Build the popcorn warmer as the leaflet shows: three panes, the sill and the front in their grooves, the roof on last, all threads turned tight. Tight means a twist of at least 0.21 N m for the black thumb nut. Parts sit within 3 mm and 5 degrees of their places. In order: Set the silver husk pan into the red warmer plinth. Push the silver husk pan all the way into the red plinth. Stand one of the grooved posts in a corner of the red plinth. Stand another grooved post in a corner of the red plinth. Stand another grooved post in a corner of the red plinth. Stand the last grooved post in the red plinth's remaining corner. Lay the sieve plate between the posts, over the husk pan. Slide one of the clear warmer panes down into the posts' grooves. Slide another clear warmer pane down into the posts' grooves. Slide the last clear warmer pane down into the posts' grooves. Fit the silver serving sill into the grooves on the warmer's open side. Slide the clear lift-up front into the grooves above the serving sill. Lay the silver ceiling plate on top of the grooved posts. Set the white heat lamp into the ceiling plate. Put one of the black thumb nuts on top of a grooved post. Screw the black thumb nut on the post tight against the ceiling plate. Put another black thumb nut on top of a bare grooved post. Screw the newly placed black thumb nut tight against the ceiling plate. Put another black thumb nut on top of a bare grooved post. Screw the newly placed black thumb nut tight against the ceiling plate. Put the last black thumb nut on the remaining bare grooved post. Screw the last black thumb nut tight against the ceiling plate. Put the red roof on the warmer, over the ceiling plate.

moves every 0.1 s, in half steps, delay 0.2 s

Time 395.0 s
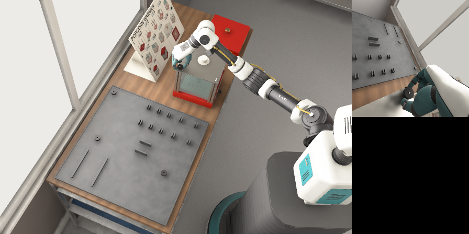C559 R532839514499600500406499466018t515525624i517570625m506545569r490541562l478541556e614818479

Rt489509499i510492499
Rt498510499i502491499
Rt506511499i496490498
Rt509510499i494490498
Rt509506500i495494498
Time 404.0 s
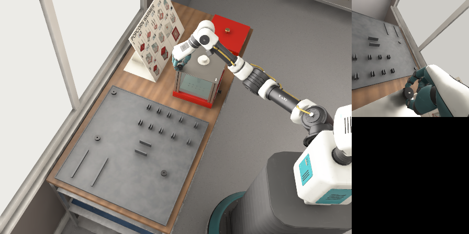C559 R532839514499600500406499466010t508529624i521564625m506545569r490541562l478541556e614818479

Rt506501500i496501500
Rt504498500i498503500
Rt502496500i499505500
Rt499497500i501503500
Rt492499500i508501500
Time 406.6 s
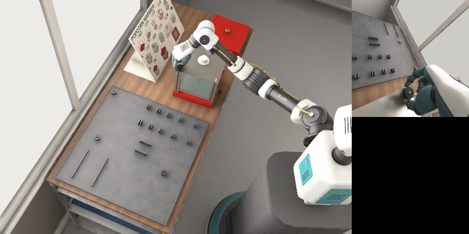C559 R532839514499600500406499466012t504529624i527567625m506545569r490541562l478541556e614818479

Rt495504500i505496500
Rt500506500i501495500
Rt505508500i496492499
Rt509510499i493490498
Rt510506500
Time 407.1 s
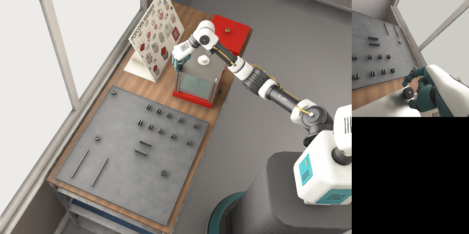C559 R532839514499600500406499466005t499534624i532561625m506545569r490541562l478541556e614818479

Ri496494498
hold
Rt507506499
hold
hold
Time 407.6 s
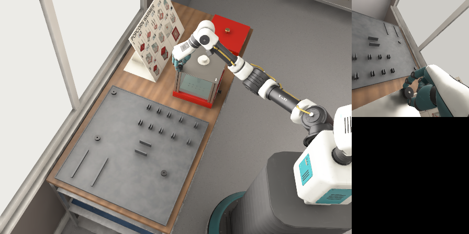C559 R532839514499600500406499466003t503534625i529560625m506545569r490541562l478541556e614818479

Rt507506499i496494498
hold
hold
Rt505509498i497492497
Rt502505499i500497498
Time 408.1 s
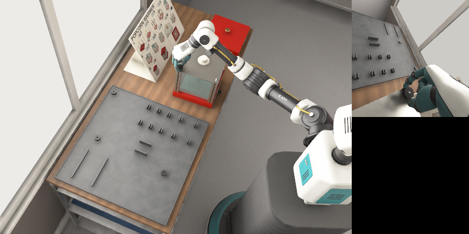C559 R532839514499600500406499466005t503533624i527560625m506545569r490541562l478541556e614818479

Rt497500500i503502500
Rt497497500i504504500
Rt500495500i501505500
Rt506493500i494507500
Rt512493500i489506500
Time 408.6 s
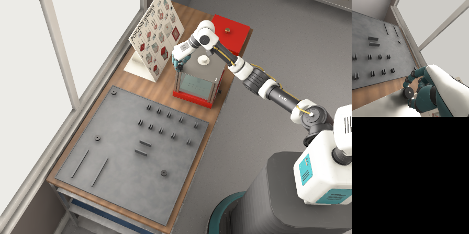C559 R532839514499600500406499466009t501531624i530564625m506545569r490541562l478541556e614818479

Rt513495500i487505500
Rt499501500i501499500
Rt502499500i496500500m500499504r500500502l500499501
Rt503499500m500499505l500500502
Rt506505500i494501500r500499503l501498503
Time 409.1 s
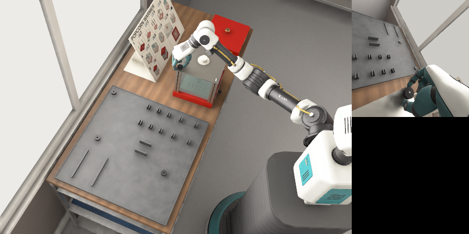C559 R532839514499600500406499466016t509526624i522569625m506544570r490541563l478541556e614818479

Rt503505500i497498500
Ri499497500
Rt500499500i499496500
Ri500496500
Ri500498500
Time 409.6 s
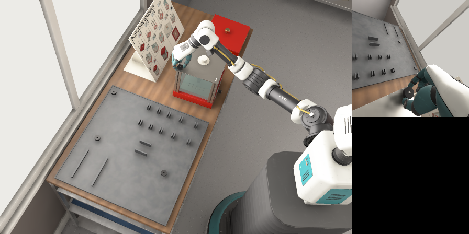C559 R532839514499600500406499466013t515527624i515567625m507544574r490540566l479539559e614818479

Rt501505499i501496499
Rt501511497i501491497m500500497r500500498l500500498
Rt502515496i502487496r500500497
Rt501514496m500500497l501500497
Rm500500497r500500497
Rm500500497r500500497l501501497
Rt501513497m500500497
Rm500500497r500500497l500500498
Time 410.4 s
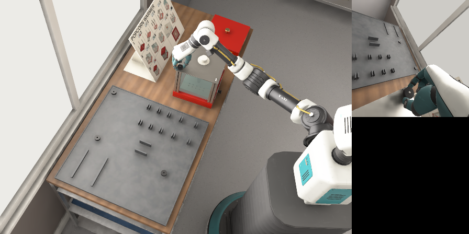C559 R532839514499600500406499466010t515529624i516565625m507544569r490540562l479539556e614818479

Rm500500497l500500498
Rm500500497r500501497l500500498
hold
Rm500501498l500501499
hold
Rm500501498r500501499l500501499
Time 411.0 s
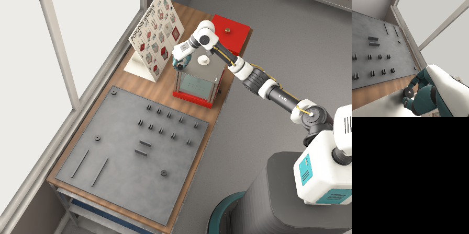C559 R532839514499600500406499466011t515530624i516565625m507545564r490541557l479541552e614818479

hold
hold
Rr499501499l500501499
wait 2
Rt501510497i501490497m500500501r500499501l500499501
Rt500497500i500503500m500500502r501499502l500499502
Rt499495500i501505500m500500503r500499503
Rt494497500i506503500r500500503l501500502
Rt488501500i511499500m500500502l501500502
Rt485506500i514494500m500500502r500500502
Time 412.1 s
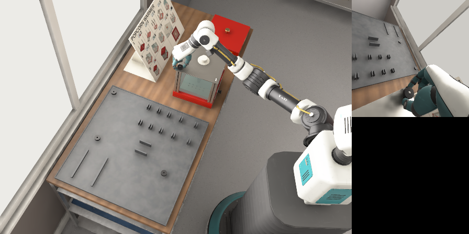C559 R532839514499600500406499466016t513526624i517569625m507545565r490541559l478541553e614818479

Rt489508500i511492500
Rt497510500i503491499m500500502r500500501l500499501
Rt507513499i496488497r500500501
Rt512515498i492486496
Rt513509499i493490497r500500501l501500501
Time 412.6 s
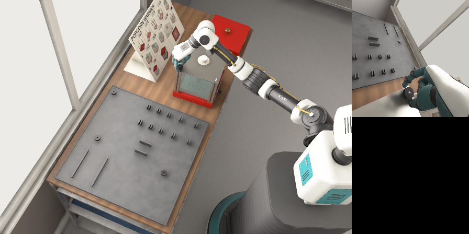C559 R532839514499600500406499466002t500535624i530559624m507545568r490541561l478540555e614818479

Rt513508499
Rt513509498i494490496m500500501
Rt513511497i494489495
Rt514512496i494489495
Ri494488495r500500501
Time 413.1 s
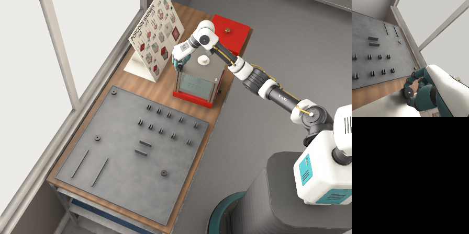C559 R532839514499600500406499466005t504533625i526561625m507545569r490541562l479540556e614818479

Rt513514495i494488495
Rt513515495
Ri497486495
Rt505500500i497501500
Rt504497500i498504500
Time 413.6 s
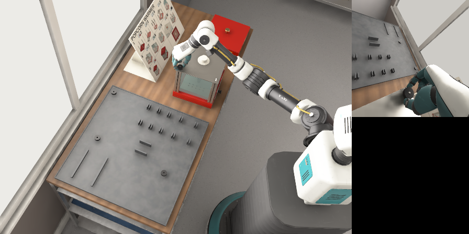C559 R532839514499600500406499466011t513529625i517565625m507545569r490541563l479540556e614818479

Rt502496500i499505500
Rt498497499i503503499
Rt490500500i509500500
Rt484504500i514495500
Rt485508500i514492500
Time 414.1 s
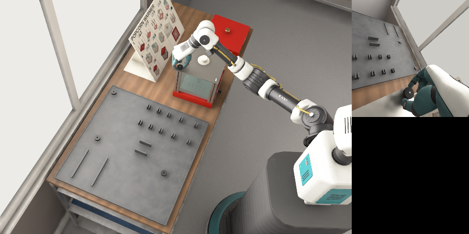C559 R532839514499600500406499466017t513526624i518570625m507545569r490541563l479540556e614818479

Rt492509499i507491499
Rt503512499i499489498
Rt510514498i493486496
Rt512514498i493486496
Rt513509499i494490497
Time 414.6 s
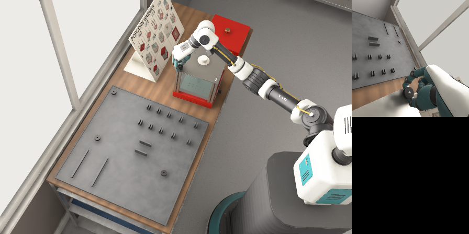C559 R532839514499600500406499466002t501535624i530559624m507545569r490541563l479540556e614818479

Ri493490496
Rt514509498
Rt514511497i493489495
Rt515512496i494489495
R503496497t514514495i493488495
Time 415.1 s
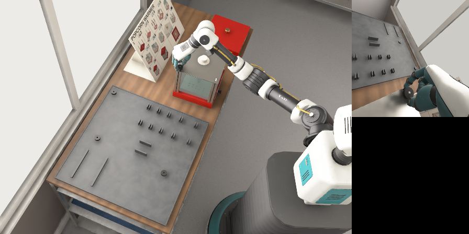C559 R532839514499600500406499466006t504532625i525562625m507545569r490541563l479540556e614818479

Rt514515495
Ri496485495
Rt511517494i499485495
Rt505499500i498502500
Rt503496500i499505500
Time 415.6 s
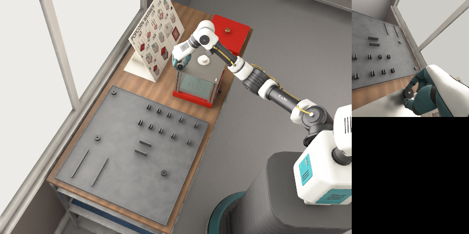C559 R532839514499600500406499466012t513529625i516565625m507545569r490541563l479540556e614818479

Rt500497500i500504500
Rt493499499i506501499
Rt487503500i513497500
Rt484507500i515493500
Rt489508500i511492500
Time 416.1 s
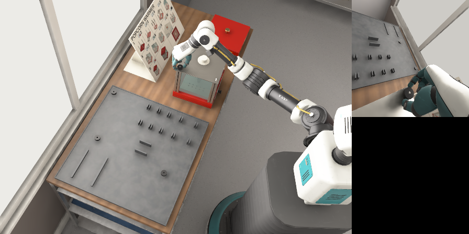C559 R532839514499600500406499466016t509526624i521569625m507545569r490541563l479540556e614818479

Rt498510499i502490498
Rt508513499i495487497
Rt512515498i492486496
Rt514510499i493489497
hold
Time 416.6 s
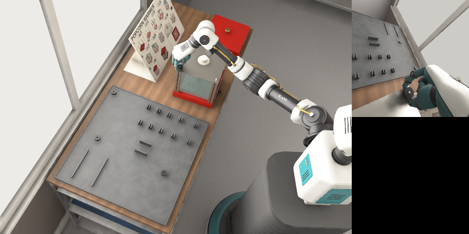C559 R532839514499600500406499466002t501535625i530559625m507545569r490541563l479540556e614818479

Rt514510498i493490496
Rt513512497i493489495
Rt514513495i493489494
Rt513514495i494488495
Rt513516495i495487495
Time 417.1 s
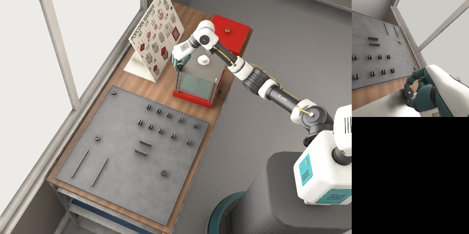C559 R532839514499600500406499466008t507531625i524563625m507545569r490541563l479540556e614818479

Rt511516495i496486495
hold
Rt504499499i497501500
Rt503496499i498504500
Rt502496500i499505500
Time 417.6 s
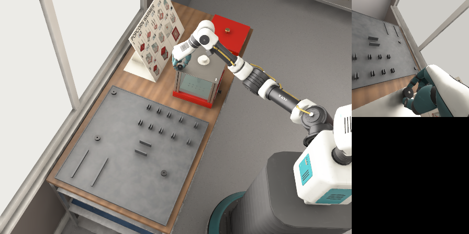C559 R532839514499600500406499466011t515529625i516566625m507545569r490541563l479540556e614818479

Rt497498500i504503500
Rt488501500i510499500
Rt484506500i515494500
Rt485508500i513492500
Rt495510500i506491499
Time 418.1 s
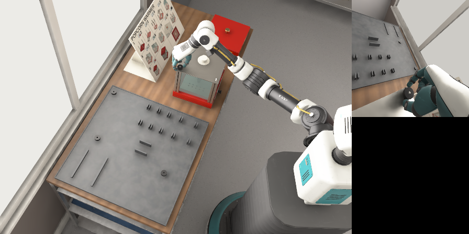C559 R532839514499600500406499466015t506527624i525568625m507545569r490541563l479540556e614818479

Rt504512499i497489498
Rt511515498i492486496
Rt514510499
Ri494490496
Rt513509498i494490496
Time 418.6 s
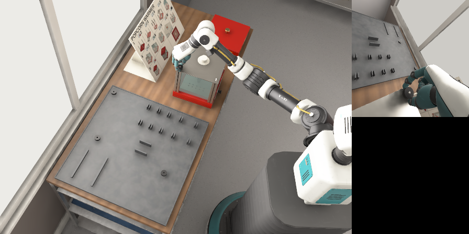C559 R532839514499600500406499466001t501536624i528559625m507545569r490541563l479540556e614818479

Rt513510497i494490495
Rt513512496i493489495
Rt513513496
Rt514514495i494488495
Ri495487495
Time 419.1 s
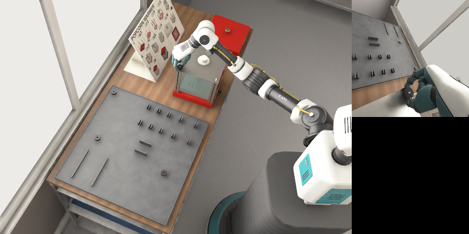C559 R532839514499600500406499466008t507531625i523563625m507545569r490541563l479540556e614818479

Rt512516494
Rt506500500i497501500
Rt503497500i498503500
Rt503496500i499505500
Rt499497500i501504500
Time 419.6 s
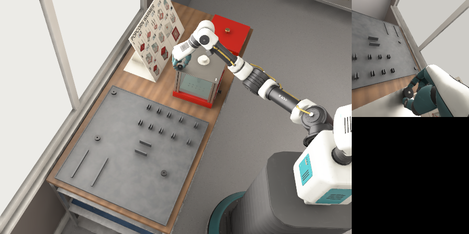C559 R532839514499600500406499466013t515528625i515567625m507545569r490541563l479540556e614818479

Rt492499500i508501500
Rt485504500i514496500
Rt484508500i515492500
Rt490509499i509492499
Rt500511499i500490498
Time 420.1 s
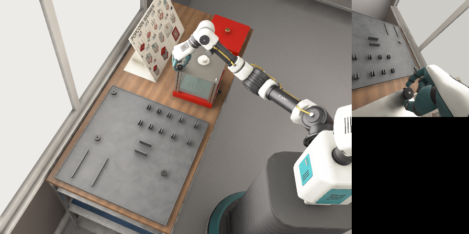C559 R532839514499600500406499466012t503528625i528566625m507545569r490541563l479540556e614818479

Rt509514498i493487496
Rt512514498i492486496
Rt513509499i494490497
Rt513509499
Rt514509498i494490496
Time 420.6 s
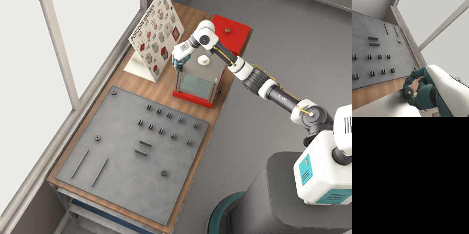C559 R532839514499600500406499466001t501536624i528559625m507545569r490541563l479540556e614818479

Rt514510497i493489495
Rt514512496i493489495
Rt514513495i494488495
Rt514515495i495487495
Ri496486495
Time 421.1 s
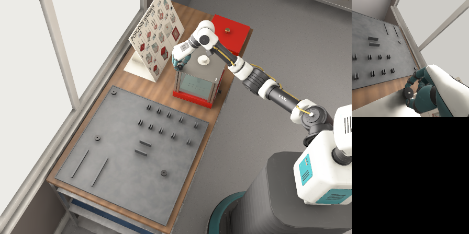C559 R532839514499600500406499466009t507530624i521563625m507545569r490541563l479540556e614818479

hold
Rt506499500i497503500
Rt505496500i498505500
Ri500505500
Rt496498500i505503500
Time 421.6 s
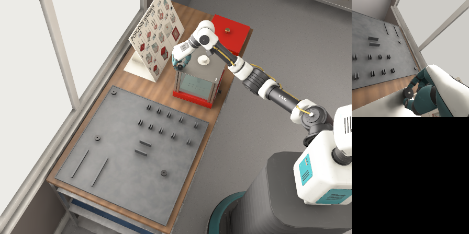C559 R532839514499600500406499466014t515527625i515567625m507545569r490541563l479540556e614818479

Rt488502500i512499500
Rt484506500i515494500
Rt487508500i512492500
Rt496510499i504491499
Rt506513498i496488497
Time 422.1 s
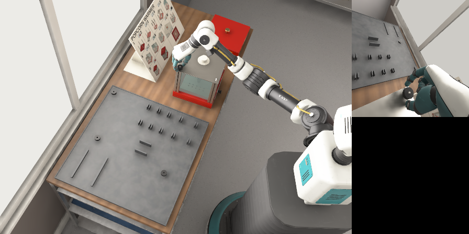C559 R532839514499600500406499466010t500530625i530565625m507545569r490541563l479540556e614818479

Rt512515498i492485496
Rt513509499i493489497
Rt513509499
Rt513509498i494490496
Rt513510497i494490495
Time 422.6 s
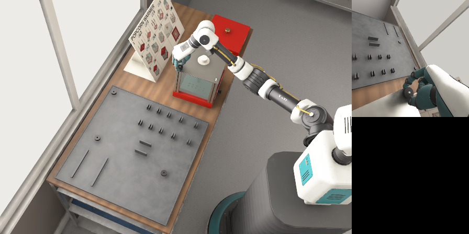C559 R532839514499600500406499466003t502535625i528560625m507545569r490541563l479540556e614818479

Rt514512496i493489495
Rt514513496
Rt514514495i494488495
Rt514515495i495487495
Rt514516495
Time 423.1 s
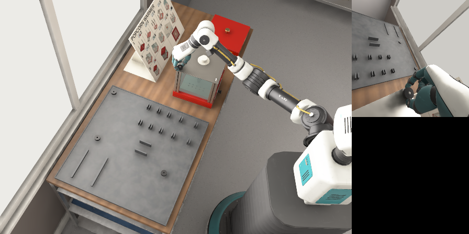C559 R532839514499600500406499466008t506531624i521563625m507545569r490541563l479540556e614818479

Rt509499500i497502500
Rt508497500i498505500
Rt506496500i498506500
Rt498497500i502503500
Rt490500500i509500500
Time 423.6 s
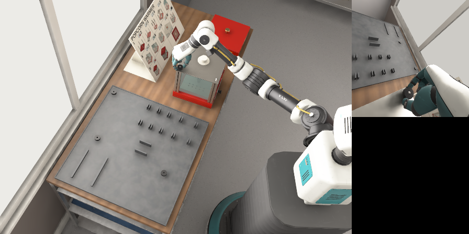C559 R532839514499600500406499466015t516527624i515568625m507545569r490541563l479540556e614818479

Rt485505500i515495500
Rt485508500i515493500
Rt493509499i508492499
Rt503512499i499489498
Rt510514498i492486496
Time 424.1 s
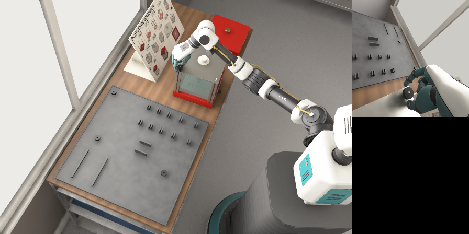C559 R532839514499600500406499466007t499532624i532563625m507545569r490541563l479540556e614818479

Rt512514498i492486496
Rt513509499i494490496
Ri494490496
Rt514509498
Rt514510497i493490495
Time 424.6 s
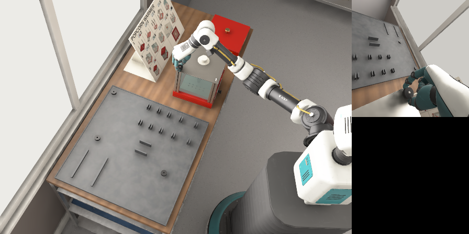C559 R532839514499600500406499466002t502535624i528559625m507545569r490541563l479540556e614818479

Rt515512496i493489495
Rt515513495i493489495
Rt515514495i495488495
Ri496487495
Rt512516495
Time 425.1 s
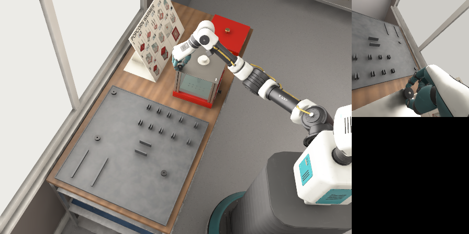C559 R532839514499600500406499466009t508530624i519563625m507545569r490541563l479540556e614818479

Rt508498500i497504500
Rt508495500i498506500
Rt505496500i500506500
Rt495499500i506502500
Rt487503500i513497500
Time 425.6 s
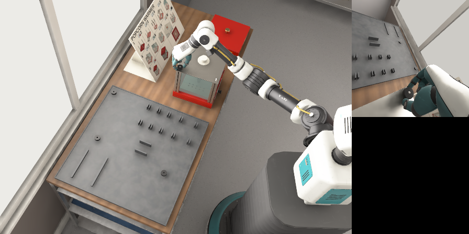C559 R532839514499600500406499466017t516526624i515569625m507545569r490541563l479540556e614818479

Rt484507500i515493500
Rt489509500i511492500
Rt498511500i502490499
Rt508513499i495487497
Rt512515498i492485496
